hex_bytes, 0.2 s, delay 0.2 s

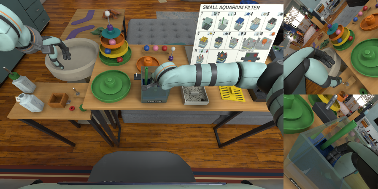R 60 501 372, -1 100 -4, -11 4 99, 23, tips 13 21 104, 20 57 105, 6 57 105. L -271 315 346, 0 100 0, -5 0 -100, 34, tips 12 -16 104, 20 -63 106, 5 -63 106. Base. Head 0 54. Camera 544, 0 83 55, 100 0 0

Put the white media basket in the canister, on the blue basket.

8027F56EE800800800B05800800800800800800800800800800800800800800800958800800800800800800800800800800800800800800
